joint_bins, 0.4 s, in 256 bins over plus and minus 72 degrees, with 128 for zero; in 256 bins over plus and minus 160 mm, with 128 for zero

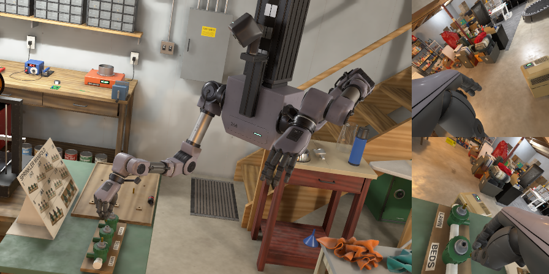R joints 16 3 90 9 -70 -10, 574 -268 140, 0 0 -100, 99 17 0, 0, tips 15 39 124, 21 54 126, 5 54 126, -12 41 60, -27 38 55. L joints -23 143 74 -26 44 166, 593 425 635, 0 0 -100, -100 0 0, 96, tips 15 12 123, 26 -105 124, 5 -106 125, -16 -106 122, -40 -102 103. Torso joints 792. Base. Camera 1662 928 1148, -76 -54 -36, -62 77 16

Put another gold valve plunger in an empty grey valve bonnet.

130 123 124 123 129 128 0 128 128 128 128 128 128 128 128 128 128 128 128 128 128 128 128 128 128 128 128 128 255 128 128 128 128 128 128 128 128 128 128 128 128 128 128 128 128 128 128 128
